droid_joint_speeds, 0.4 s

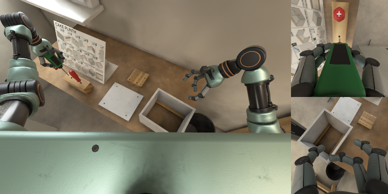R joints 6 34 125 75 -106 32, 392 -200 286, 0 55 -83, 100 7 5, 44, tips 0 -47 145, 12 44 147, -12 -17 119. L joints 45 32 55 22 -103 -47, 584 517 226, 1 1 -100, -87 49 0, 35, tips 0 27 145, 12 -26 146, -12 -25 146. Torso joints 794. Base. Camera 115 2 773, 42 0 -91, 1 -100 0

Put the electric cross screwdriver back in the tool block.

[0.00, 0.00, 0.00, 0.00, 0.00, 0.00, 0.66, 0.000, 0.000, 0.000, 0.000, 0.000, 0.000, 0.000, 0.000, 0.000, -0.01, -0.02, -0.05, -0.01, 0.06, -0.01, 0.84, 0.000, 0.000, 0.000, 0.000, 0.000, 0.000, 0.000, 0.000, 0.000, 0.000, 0.000, 0.000, 0.000]
